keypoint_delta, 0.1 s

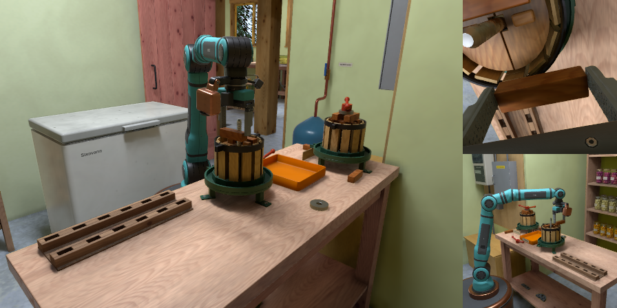R 12 245 967, -1 100 -1, 72 0 -69, 93. Base. Camera 500, 0 32 95, 100 0 0

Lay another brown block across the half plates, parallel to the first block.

R502506550507500494495501510
